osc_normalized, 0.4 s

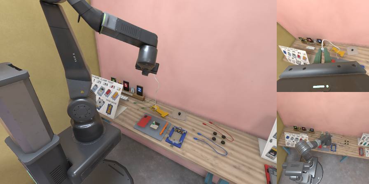R 415 -129 407, 72 37 -59, 34 -92 -17, 8. Base. Camera -228 -478 711, 72 45 -52, 54 -84 2

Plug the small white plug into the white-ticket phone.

[0.076, 0.350, -0.297, -0.089, -0.170, 0.179, 1.00, 0.000, 0.000, 0.000]
